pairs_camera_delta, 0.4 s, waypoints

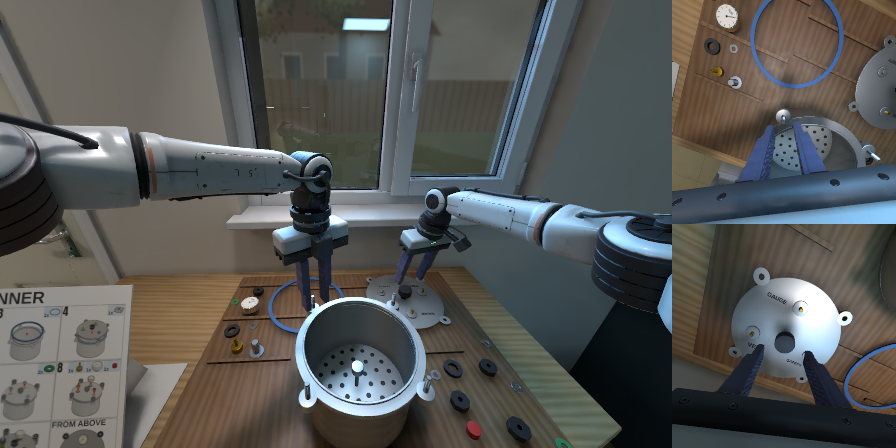R 216 154 656, -10 81 58, -94 11 -32, 64. L -42 154 460, 0 91 41, 83 -23 51, 30. Base. Camera 513, 0 -91 -41

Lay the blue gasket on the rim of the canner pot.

R: position x=+0 y=+0 z=+0 | L: position x=-80 y=-18 z=+63 rotation rx=-0.2 ry=-19.1 rz=-8.3 | base forward=+0 left=+0 turn_left=+0.0
